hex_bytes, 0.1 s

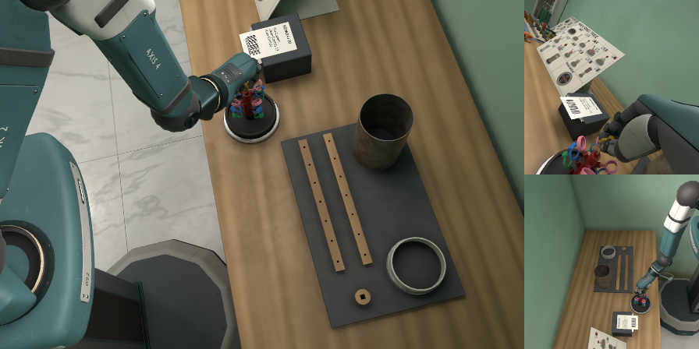R -99 800 499, 9 96 27, 70 -25 66, 0, tips 14 42 124, 24 52 125, 6 53 124. Base. Camera 945, -8 93 36, 100 8 0

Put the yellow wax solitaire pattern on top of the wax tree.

7F97FD8127FC849867FFF80D7F280080780E7FC800800800800800800
